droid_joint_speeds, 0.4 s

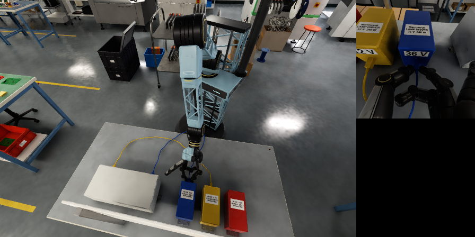R joints -12 47 14 124 5 -39 75, 711 313 855, 67 35 -66, 46 -89 0, 9, tips 0 -15 177, 30 126 156, 0 17 180, -30 -25 119. Torso joints 530. Base. Camera 946 438 1712, -48 -40 -78, -62 78 -2

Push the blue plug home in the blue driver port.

[0.01, -0.02, 0.01, 0.07, -0.01, -0.06, 0.01, 1.00, 0.000, 0.006, -0.004, 0.000, 0.000, 0.000, 0.000, -0.003, -0.003, 0.000, 0.000, 0.000, 0.000, 0.000, 0.000, 0.000]
